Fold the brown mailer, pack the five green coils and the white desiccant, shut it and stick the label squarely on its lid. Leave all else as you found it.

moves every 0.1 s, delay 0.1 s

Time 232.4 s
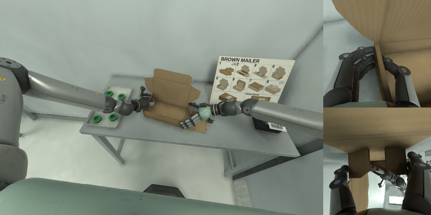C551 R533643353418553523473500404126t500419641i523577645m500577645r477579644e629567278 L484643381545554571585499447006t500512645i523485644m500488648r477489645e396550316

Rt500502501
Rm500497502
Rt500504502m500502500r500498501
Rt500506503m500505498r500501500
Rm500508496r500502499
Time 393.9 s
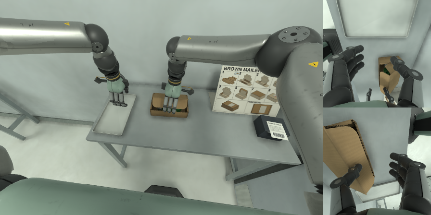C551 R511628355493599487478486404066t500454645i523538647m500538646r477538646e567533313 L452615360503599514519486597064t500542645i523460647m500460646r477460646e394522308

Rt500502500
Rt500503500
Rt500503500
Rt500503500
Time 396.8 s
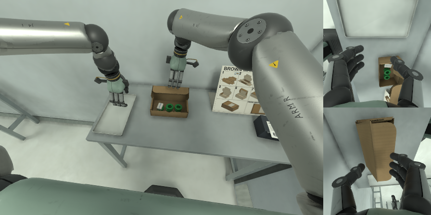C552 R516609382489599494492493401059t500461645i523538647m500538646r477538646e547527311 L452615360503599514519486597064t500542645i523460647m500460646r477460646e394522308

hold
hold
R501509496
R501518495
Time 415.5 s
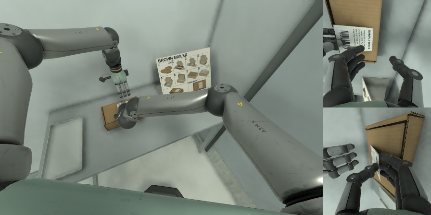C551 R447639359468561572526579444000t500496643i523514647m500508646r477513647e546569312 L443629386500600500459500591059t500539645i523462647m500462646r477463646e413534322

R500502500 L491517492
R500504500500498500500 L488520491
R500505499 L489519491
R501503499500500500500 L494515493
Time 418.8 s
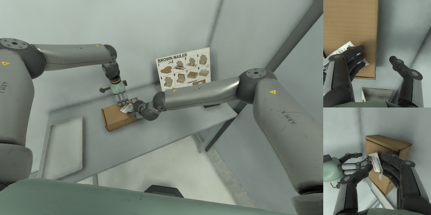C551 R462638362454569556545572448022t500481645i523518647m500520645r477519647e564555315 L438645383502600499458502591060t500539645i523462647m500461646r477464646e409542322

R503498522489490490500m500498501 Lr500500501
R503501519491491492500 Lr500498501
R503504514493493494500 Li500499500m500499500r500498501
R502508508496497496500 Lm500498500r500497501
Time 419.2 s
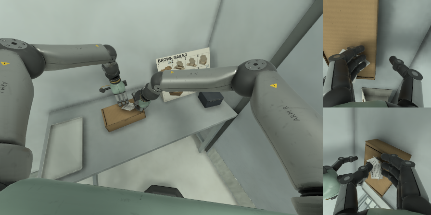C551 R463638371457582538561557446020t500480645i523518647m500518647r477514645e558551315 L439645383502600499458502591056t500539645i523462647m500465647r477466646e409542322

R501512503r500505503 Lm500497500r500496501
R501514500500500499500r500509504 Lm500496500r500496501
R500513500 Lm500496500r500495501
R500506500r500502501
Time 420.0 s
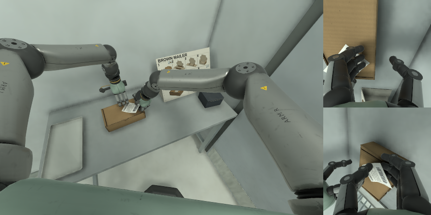C551 R463643372459584535564554446017t500480645i523518647m500515645r477518647e556553315 L438645383502600499458501591060t500539645i523461646m500462646r477464646e409542322

R501499499500497500500 Li500502501m500500501r500493502
R501496498500494500500m500506502
R500495496501491501500r500501500e503493501 Lr500493502
R499496494501488501500e503494501 Lr500492502
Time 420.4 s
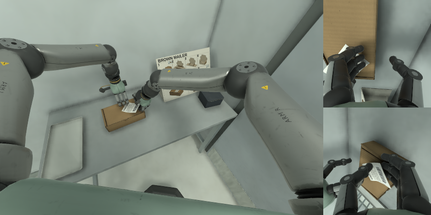C551 R463643371457584532567554450021t500480645i523518647m500519647r477518646e557552315 L438645383502600499458501591060t500539645i523461647m500462647r477464646e409542322

R499497492501485501500m500499500
R499499491500484501500m500498499 Li500503500
R497499491500484502500 Lr500491502
R497499491501485503500
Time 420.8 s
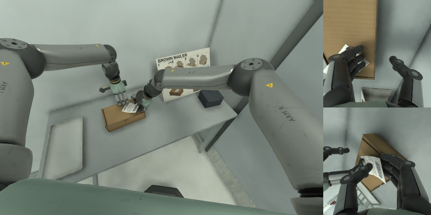C551 R462642368449583522576556466021t500480645i523518647m500519647r477518646e559551315 L438645383502600499458501591060t500539645i523461647m500462647r477464647e409542322

R498498492502488505500 Lr500490501
R499497493502491507500
R500498496501495505500 Lr500490501
Lm500500499r500490501
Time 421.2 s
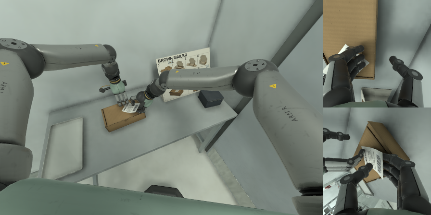C551 R461641365439578515576563481020t500480645i523518647m500518647r477518646e563552315 L438645383502600499458501591060t500539645i523462647m500462647r477463647e409542321

Li500503499r500490501
hold
hold
Li500500501
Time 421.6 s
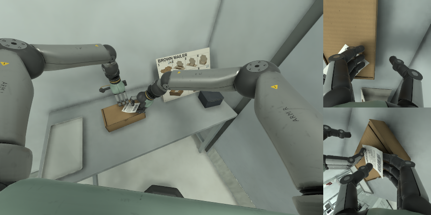C551 R461641365439578515575563481020t500480645i523518647m500518647r477518646e563552315 L438645383502600499458501591060t500539645i523464646m500462646r477462646e409542321

Li500498500
R501499500
Li500497500
hold
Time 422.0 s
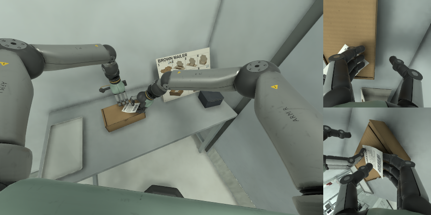C551 R461641365439578515575563481020t500480645i523518647m500518647r477518646e563552315 L438645383502600500458501591060t500539645i523462646m500462646r477462646e409542321

hold
Rt500515498i500495500m500487498r500495501
Li500500501
Rm500487497r500495500
Rm500492498 Lr500491502
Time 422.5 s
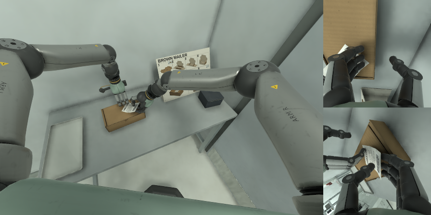C551 R461641365439578515575563481000t500491644i523515647m500508645r477515647e563552315 L438645383502600500458501591060t500539645i523462646m500462646r477462646e409542321

Rt500506499m500494498
Rt500508497m500490496
Rt500510495m500486493
Rt500511494m500484492
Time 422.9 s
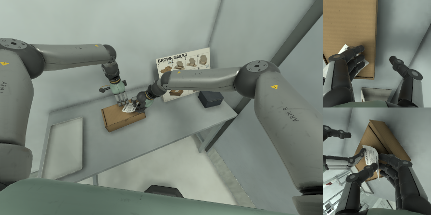C551 R461641365439578515575563481000t500494644i523513647m500507645r477513647e563552315 L438645383502600499458501591060t500539645i523462647m500462646r477462647e409542321

Rt500512493
Rt500512493
Rm500484492
hold
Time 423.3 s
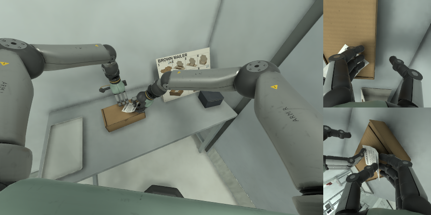C551 R461641365439578515575563481000t500494643i523513647m500507645r477513647e563552315 L438645383502600499458501591060t500539645i523462647m500462646r477462647e409542321

L500505497
L499499497i500500499
L499492498r500492501
L499485500
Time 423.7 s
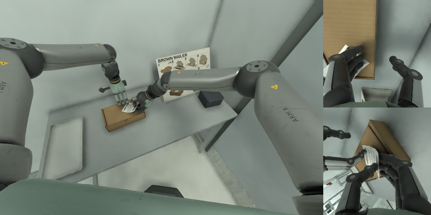C552 R461641365439578515575563481000t500495643i523513647m500507645r477513647e563552315 L438644383501600499458501591060t500539645i523462646m500462646r477455648e409541321

R501498498 L501481500i500500501r500504499
R500497496501504503500 L502486499i500500501r500507499
R498496494502508505500 L503491499r500507499
R496497493502512505500 L504494499r500505499
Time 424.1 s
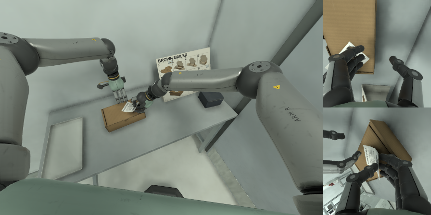C552 R461640364437575520572566477000t500495643i523513647m500507645r477513647e566553315 L438638383500600500458500591060t500539645i523462647m500462646r477459647e408538320

R494497492501515503500 L504494499500499500500
R493498491501516502500 L503494499
R492498491501516501500 L502494498
R492498491501516501500 L503494498
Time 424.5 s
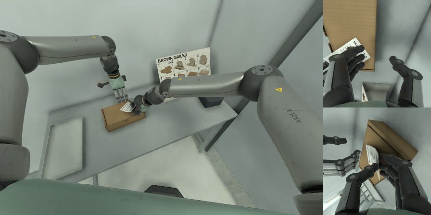C552 R457639361441573535562568462000t500495643i523513647m500507645r477513647e567556314 L439636383500600500458500591060t500539645i523462647m500462646r477462646e409537320

R492498492501516501500 L503494499
R491499493501516501500 L504493499500499500500
R491499495501516500500 L504493499
R490499495500517500500 L503494499
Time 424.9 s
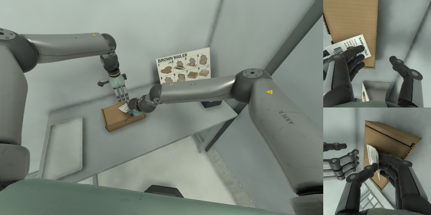C552 R453639359451572549551569449000t500495643i523513647m500507645r477513647e560558314 L441633383501600500457500590060t500539645i523462647m500462646r477462646e409536320

R490499495500517500500 L503494499
R490500495501516500500 L503494499500499501500
R491500495501515500500 L503495498
R495499497500510500500 L503496498
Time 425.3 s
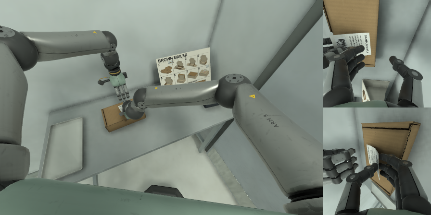C552 R449639358464572560537570438000t500495643i523513647m500507645r477513647e549563313 L442631383500600500456500590060t500539645i523462647m500462646r477462646e410535321

hold
hold
hold
hold
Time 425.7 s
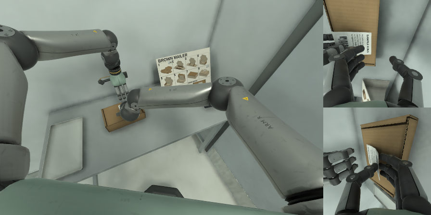C552 R449639357466572561535569437000t500495643i523513647m500507645r477513647e547563313 L442631383500600500456500590060t500539645i523462647m500462646r477462646e410534321

R500499498 L497509497496500497500
R499499498 L493518496492500495500
R499500499 L492522496490499495500
R500500499 L493520496491499496500
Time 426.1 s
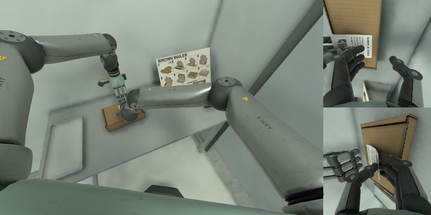C551 R448639357466572561535569437000t500495643i523513647m500507645r477513647e547564313 L439638382506599489456512589060t500539645i523462647m500462646r477462646e414540323

L497516496495500498500
L500511497
L501509497502500500500
L501509497502500501500
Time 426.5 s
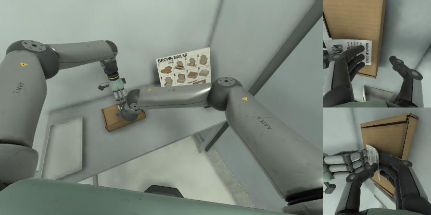C552 R448640357466572561535569437000t500495643i523513647m500507645r477513647e546564313 L438644382507599486456516588060t500539645i523462647m500462646r477462646e416544324

L501510497501500501500
L502510499502500501500
L501507499
Lm500501501
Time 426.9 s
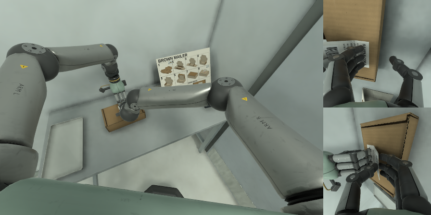C551 R448640358466572561535569437000t500495643i523513647m500507645r477513647e546564313 L438646382507599487456515589060t500539645i523461646m500461646r477461646e415546324

Lr500501501
hold
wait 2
Rt500501500m500497499
Rt500499500m500499500 Lr500502501
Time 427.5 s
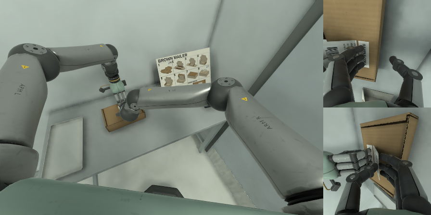C551 R448640358466572561535569437000t500495643i523513647m500507645r477513647e546564313 L438646382507599486456516589060t500539645i523461646m500462646r477461646e416546325

Ri500501500m500501500r500501500
Li500501500
Rt500500499i500502500m500501499r500502500 Lm500501501
Rt500499500i500502500m500501500r500502500
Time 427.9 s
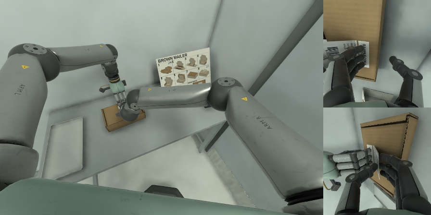C551 R448640358466572561535569437000t500493643i523514647m500509646r477514647e546564313 L438646382507599486456516589060t500539645i523462646m500462646r477462646e416546325

Rt500494500i500505500m500505500r500505500
Rt500488501i500508500m500511500r500508500
Rt500487501i500506500m500513500 Li500501501
Rt500490502i500503500m500511500r500503500 Lr500502501
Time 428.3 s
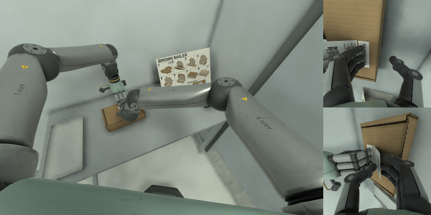C551 R448640358466572561535569437011t500487643i523519647m500516646r477519647e546564313 L438646382508599486456516589060t500539645i523462646m500462646r477462646e416546325

Rt500494501i500499500m500508500 Li500502501
Ri500499500r500498500
hold
Rt500499500m500501500r500499500 Li500502500
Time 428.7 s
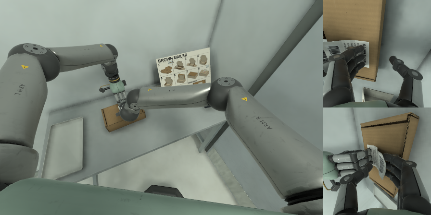C551 R448640358466572561535570437027t500479645i523520647m500524647r477521647e546564313 L438646382508599486456516589060t500539645i523462647m500462647r477462647e416546324

Rm500499500
Rm500498500
Rm500498500
Rm500498500
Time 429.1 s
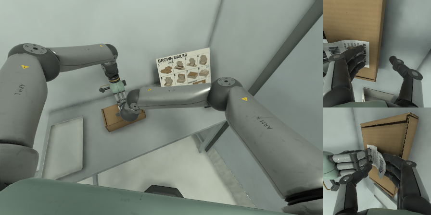C551 R448640358466572561535569437027t500479645i523520647m500523647r477520647e546564313 L438646382508599486456516589060t500539645i523462647m500462647r477462647e416546325

Rm500498500
Rm500498500
R501500499m500498500 L501507499
R502500497m500498500 L501508499
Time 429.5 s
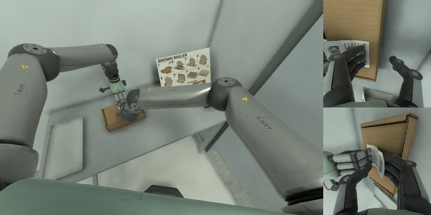C551 R448639358466572561535569437025t500479645i523520647m500521647r477520647e546564313 L438646382508599486456516589060t500539645i523462647m500462647r477462647e416546325

R503500495 L501509499m500501500r500502500
R503500494
R504499493 Li500502500
R504499491
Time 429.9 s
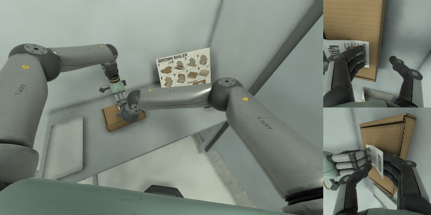C551 R449640356466572561535570437023t500479645i523520647m500519647r477520647e547564313 L439646382508599486456516588060t500539645i523461646m500462646r477461646e416546325

R505498490
R504498490
R504499493 Lr500504501
R504500493m500501500e502498501 Li500503500m500502501
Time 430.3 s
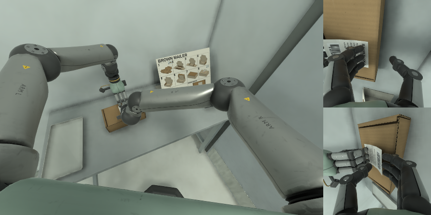C551 R450639353466572561535570437023t500479645i523520647m500519647r477520647e549564314 L438647382508599486456516589060t500539645i523461646m500461646r477461646e416546325

R505500492
R505499491 Lm500503501r500504501
R504499493
Li500504500
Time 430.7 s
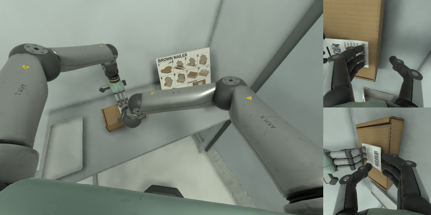C551 R452639350466572561535570437024t500479645i523520647m500520647r477520647e550564314 L438646382508599486456516588060t500539645i523461646m500461646r477461647e416546325

hold
hold
Lr500504501
hold
R500500500 Li500504501r500505501
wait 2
Lm500503500r500505500
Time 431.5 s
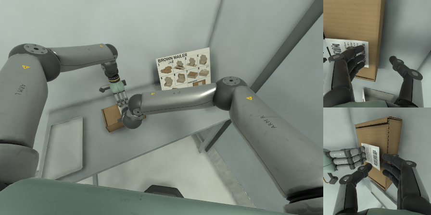C551 R452639349466572561535569437024t500479645i523520647m500520647r477520647e550564314 L438646382508599486456516588060t500539645i523462647m500462647r477462647e416546325

hold
R503500501500499500500
R513499506500496500500 Li500503500m500503500
R524497511500492500500
R529497513500490500500
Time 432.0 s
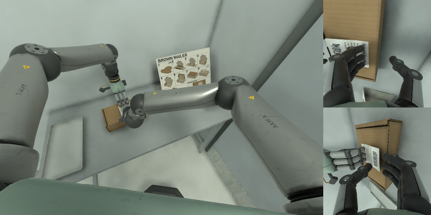C551 R456639351464572559538569439024t500479645i523520647m500520647r477520647e557561315 L439646382508599486456516588060t500539645i523462647m500462647r477462647e417546325

R528497513500489500500
R526498514499488500500
R522497517499488500500
R511499522496488497500
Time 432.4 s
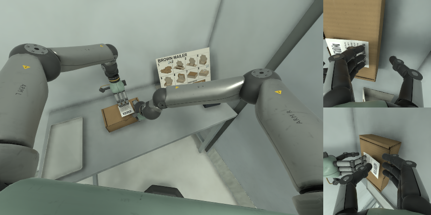C551 R467638357455572552548569446024t500479645i523520647m500520647r477520647e572556315 L438646382508599486456516588060t500539645i523462647m500462647r477462647e416546325

R500500527493489493500
R491502526492491491500
R489504522492493492500
R493507514495496495500
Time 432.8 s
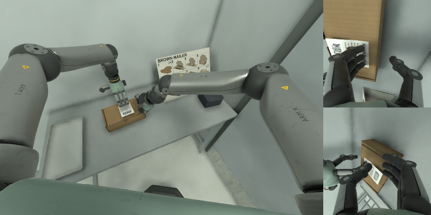C551 R466639368455581538562559448024t500479645i523520647m500520647r477520647e563553316 L438646382508599486456516589060t500539645i523462646m500462646r477462647e416546325

R498510505498499498500 Li500502500
R501512500
R501510499
R501506500 L501506499504500503500
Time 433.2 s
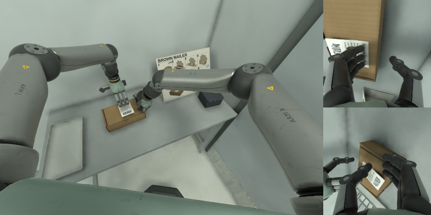C551 R465643370457584534565555448021t500479645i523520647m500517646r477520647e560555316 L438646382508599486456516588060t500539645i523462646m500462646r477462646e416546325

L501504497505500503500
Rm500505502 L502503496506500504500
Rm500507502 L502502494506500504500
Rm500508503 L503502492506500504500i500500501
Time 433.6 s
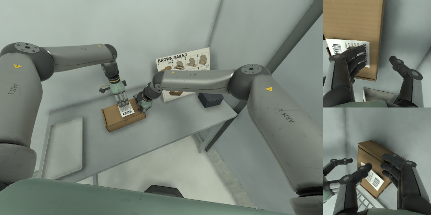C551 R465643370457584534565554448019t500479645i523520647m500516645r477519646e560555316 L439645381505600491456510589057t500539645i523464646m500465646r477465646e410544323

Rm500509503 L504502490506500504500i500498500m500498501r500500501
Rr500501501 L504502488506500504500m500496501r500497501e488493494
Rm500510504 L504502488506500504500i500496500m500495501r500494501e488495494
Rm500511504 L504501488506500504500m500494501r500492501e490498495
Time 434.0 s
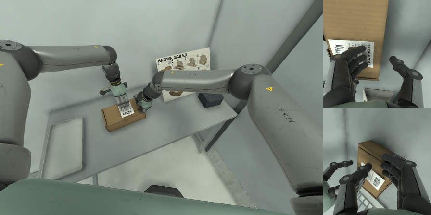C551 R465643370457584534565554448020t500479645i523520647m500516645r477519647e560555315 L440645378500600500456500590055t500540645i523464646m500467646r477469646e404541320

Rm500511504r500501500 L504501488506500503500m500493501r500491501e492499496
Rm500512504r500501500 L503502492i500497501m500493501r500491501
Rm500512504 Lm500492501r500492501
Rm500513504 Li500497501r500493501
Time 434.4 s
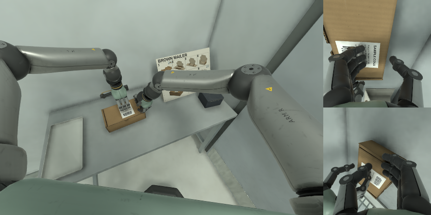C551 R465643370457584534565555448021t500479645i523520647m500517646r477520647e560555316 L442644375498600506456493589057t500540645i523463646m500464647r477464646e402540318

Rr500499500 Lm500493501r500494501
Rm500514504 L501503496501500501500
L500502492504500503500
Rm500515504 L500502487507500504500i500498500
